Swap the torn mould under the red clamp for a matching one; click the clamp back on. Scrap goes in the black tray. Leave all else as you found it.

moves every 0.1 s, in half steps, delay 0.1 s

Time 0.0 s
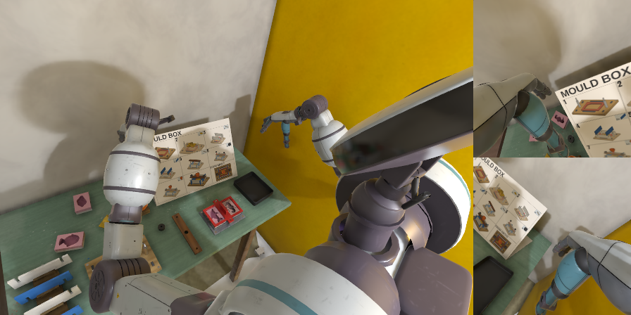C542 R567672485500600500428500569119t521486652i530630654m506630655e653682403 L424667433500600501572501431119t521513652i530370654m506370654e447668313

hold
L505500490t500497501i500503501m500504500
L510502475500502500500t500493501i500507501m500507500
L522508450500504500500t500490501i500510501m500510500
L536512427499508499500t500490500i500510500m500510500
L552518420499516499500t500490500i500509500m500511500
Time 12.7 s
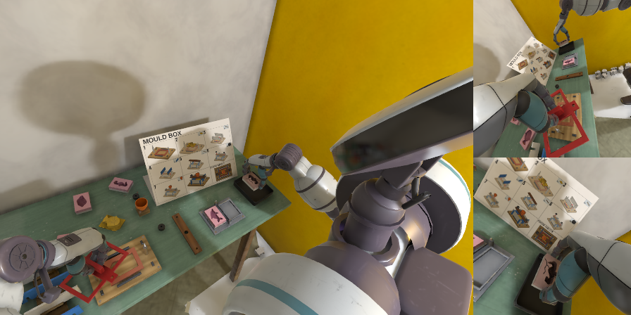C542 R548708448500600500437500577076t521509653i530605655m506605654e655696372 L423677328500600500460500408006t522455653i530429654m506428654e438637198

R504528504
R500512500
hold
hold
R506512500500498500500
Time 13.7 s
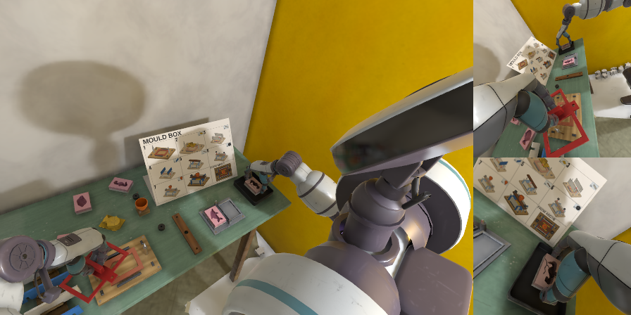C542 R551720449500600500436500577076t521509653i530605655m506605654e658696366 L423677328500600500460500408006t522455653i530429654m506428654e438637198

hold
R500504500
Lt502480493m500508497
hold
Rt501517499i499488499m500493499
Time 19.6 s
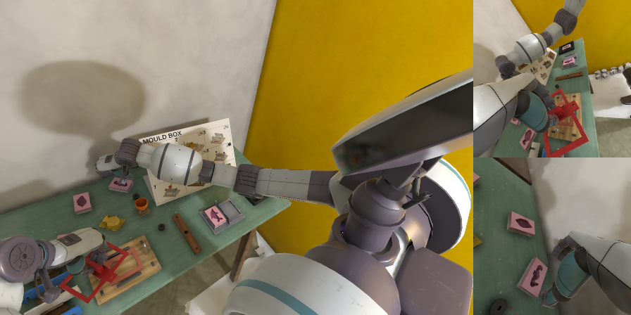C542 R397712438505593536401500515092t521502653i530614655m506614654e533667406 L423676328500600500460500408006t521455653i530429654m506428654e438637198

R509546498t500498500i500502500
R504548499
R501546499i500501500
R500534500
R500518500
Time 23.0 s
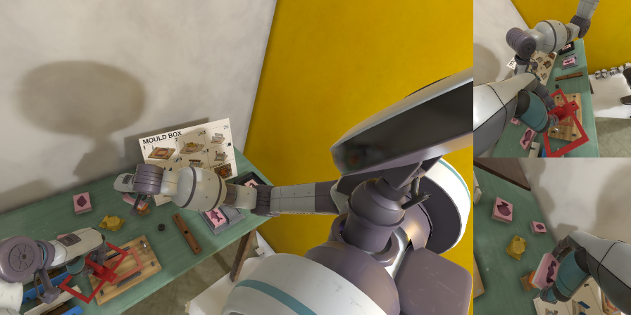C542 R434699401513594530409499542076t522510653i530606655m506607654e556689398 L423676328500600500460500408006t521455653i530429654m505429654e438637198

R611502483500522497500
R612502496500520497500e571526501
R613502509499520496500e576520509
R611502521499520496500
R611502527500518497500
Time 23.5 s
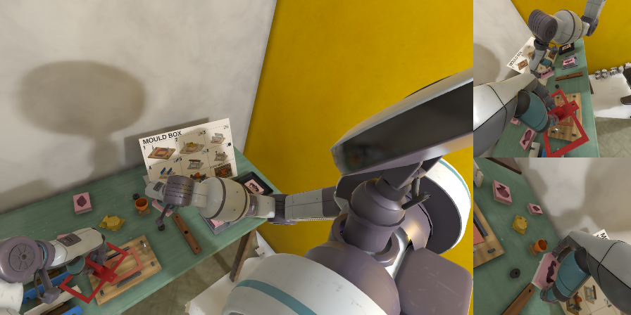C542 R462699399518595527418499557076t522510653i530606655m506607654e576695398 L423676328500600500460500408006t521455653i530429654m505429654e438637198

R609504531500518497500
R609502534502518496500
R609502534502518496500e584500516
R609502534502518496500e590496516
R609502534500518497500e591494512
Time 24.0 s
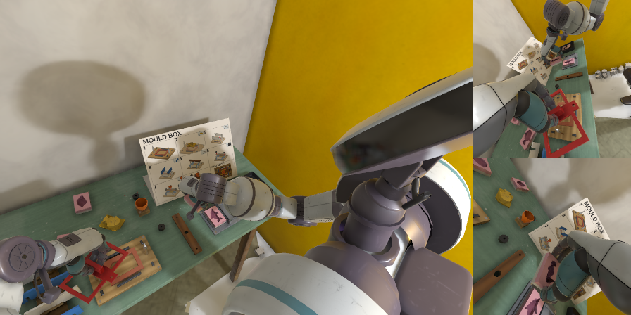C542 R491699407523594525428499569076t522510653i530606655m506607654e599697401 L423677328500600500460500408006t521455653i530429654m505429654e438637198

R607504532500518497500e593492508
R603512531502516496500
R589524527502514496500
R571542522502512496500
R549556515500508497500 Lt500480493
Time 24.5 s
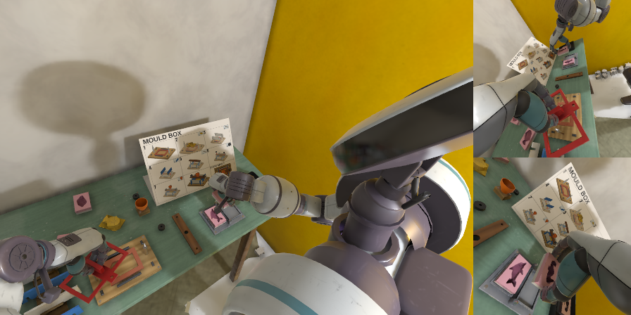C542 R516702414527594522438500578076t522510653i530606655m506607654e623695401 L423676328500600500460500408006t521455653i530429654m505429654e438637198

R528560510501504499500
R512556505
R506546500e520498493
R501530499
R500514500
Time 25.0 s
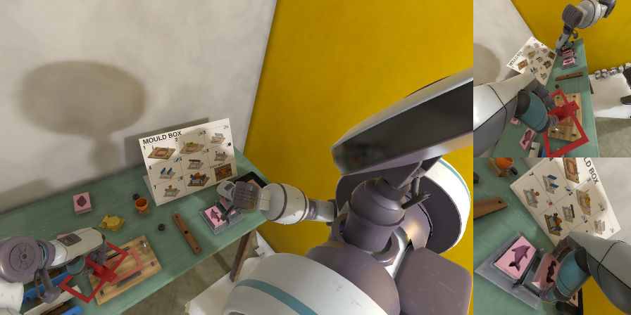C542 R522716416529593522440500580076t522510654i530606655m506607654e632694398 L423677328500600500460500408006t521455653i530429654m505429654e438637198

hold
hold
hold
R501504499495500507500
R504508496492500512500
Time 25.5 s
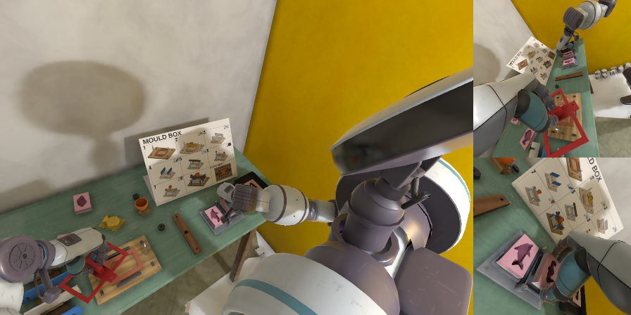C542 R522717416527594521440500580076t522510654i530606655m506607654e633694397 L423677328500600500460500408006t521455653i530429654m505429654e438637198

R506514497491500514500
R506516500491500511500
R506514503
R504508504500500500500
R500504500507500493500
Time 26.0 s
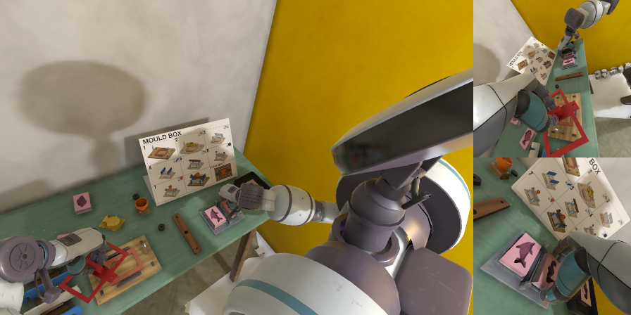C542 R523721416521597515440500580076t522510654i530606655m506606654e639693395 L423676328500600500460500408006t521455653i530429654m505429654e438637198

R497506497511500488500
R494508497509500486500
R494508497508500490500
R497506497
hold
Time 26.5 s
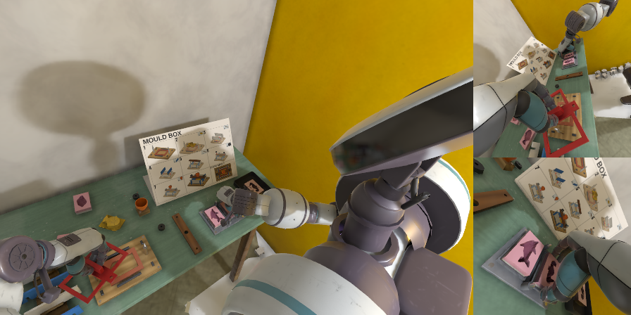C542 R522722415529593522440499580076t521510653i530606655m506607654e634695395 L423677328500600500460500408006t521455653i530429654m505429654e437637198

hold
R500500500
hold
hold
hold
R500500500
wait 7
Rt501519499i499488500m500493499
Rt500507500i500495500m500497500
Rt500499500i501500500m500501500
Ri500501500
Rm500501500
Rt500501500i500501500
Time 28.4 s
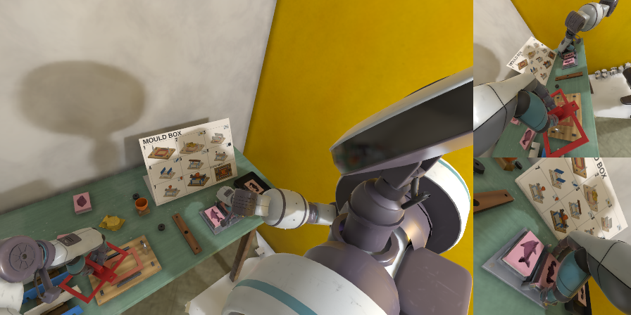C542 R522722415528593522440499580082t521507653i530609655m506609655e634695395 L423677328500600500460500408006t521455653i530429654m505429654e438637198

Rt500499500i500502500m500502500
Rt500494500i500506500m500506500
Rt501493500i500507500m500508500
Ri500504500m500504500
R500498500t501498500 L501500501
R500488500i500499500 L511504509500502500500
R500474500t500501500 L524508521500504500500
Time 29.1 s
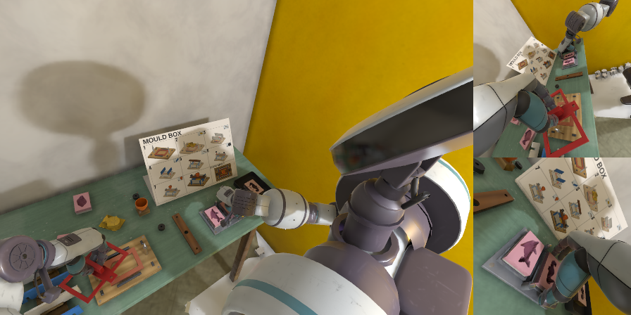C542 R522722415528593522440499580095t522500653i530615655m505615655e633695395 L423677328500600500460500408006t521455653i530429654m505429654e437638199

R500448503 L545512540500506500500
R500424508497502500500 L559516557500510500500
R497412524494502505500e476490530 L572520567499512499500
R495412548489502512500e485482537 L576522572500512500500t501481493m501509495
R494420568486502518500 L578522575500514500500
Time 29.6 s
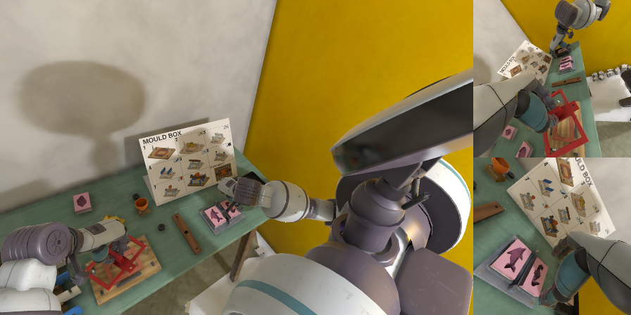C542 R521705418526595520441499580094t522501653i530615655m505615655e629693401 L437681341500600499453500412006t521455653i530429654m505429654e436652213

R493426579485502522500 L580522573500514500500
R493434585483504523500 L580522573500514500500
R493434587483504523500 L579522572500512500500
R490434587485504525500 L578522575501512499500
R490434584485502525500 L579522572501512499500
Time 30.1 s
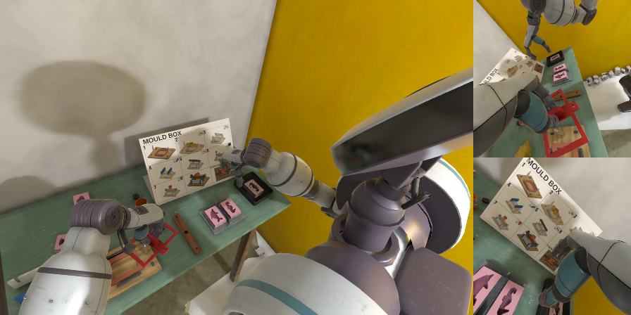C542 R518686439508600505443500582093t522501653i530615655m505615655e628689408 L457687360500600499443499418006t521456653i530429654m506429654e436666236

R492438580486502523500 L579522572500514500500
R493444573486502521500 L579522572500514500500
R496458555491504517500 L580524573500514500500
R495472537494502511500 L580522573500512500500
R498486518497500506500 L579520572501512499500
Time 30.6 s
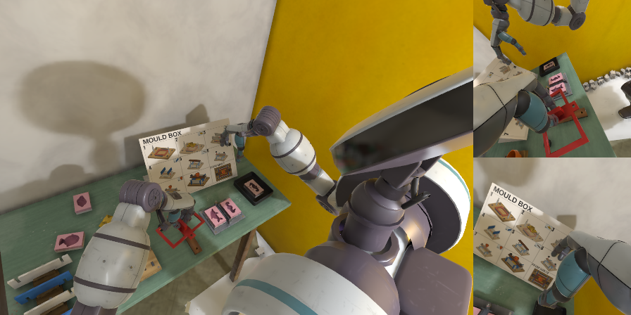C542 R516672456490599493444500583093t522501653i530615655m505615655e624686413 L478693379500600498433499426006t521456653i530429654m506429654e441677261

L577520570501512499500e535532590
L577522570501514499500
L580522573500514500500
L578522575500512500500
L579524572501512499500
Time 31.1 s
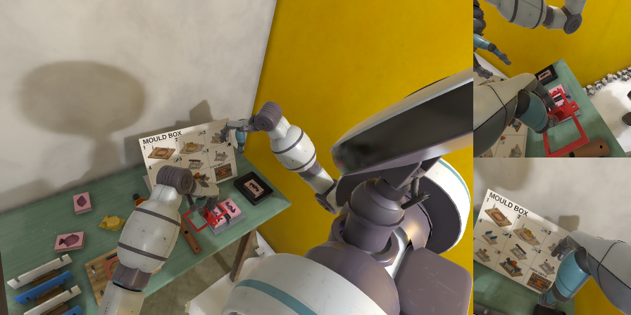C542 R515671457489599492444500583093t522501653i530615655m505615655e624686413 L499699398500600498425499434006t521456653i530429654m506429654e450683286

L568530563503512500500
L556540550503510500500
L535542530
L514538512
L501522501501500499500
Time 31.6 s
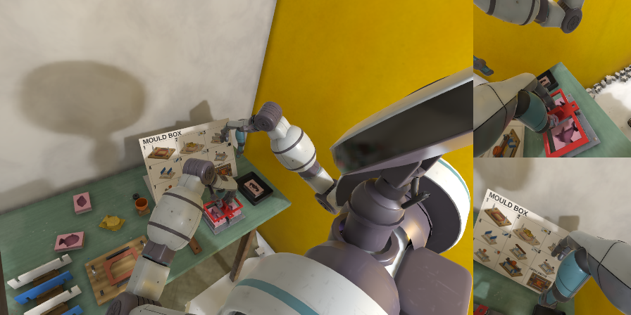C542 R515671457489599492444500583093t522501653i530615655m505615655e624686413 L513708411500600498420499440006t521456653i530429654m506429654e458686297

hold
hold
L500500500
hold
L501504501499500501500
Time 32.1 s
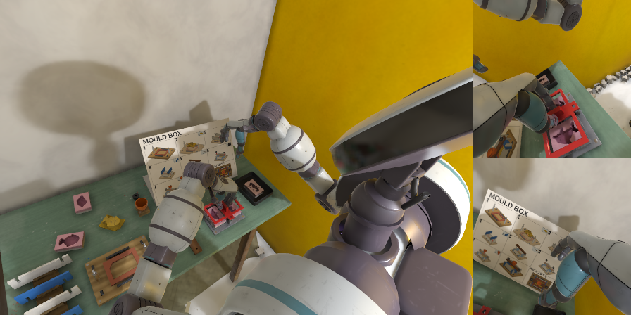C542 R515671457489599492444500583093t522501653i530615655m505615655e624686413 L513710411501600498420499440006t521456653i530429654m506429654e458686296

L501508501496500501500
L501512501
L501512501497500500500
L500512500
L500510500
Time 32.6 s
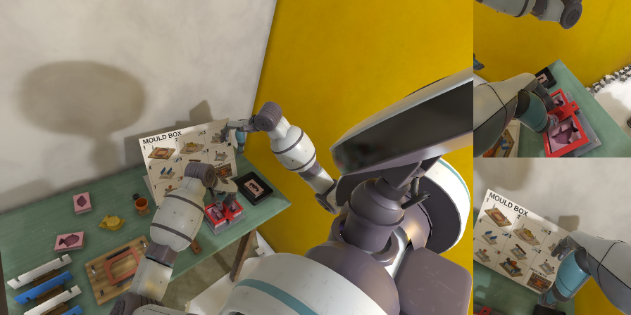C542 R515671457489599492444500583093t522501653i530615655m505615655e624686413 L513712411500600496420498440006t521456653i530429654m506429654e459686297

L500512500
L500512500
L500512500
L500512500
L500512500
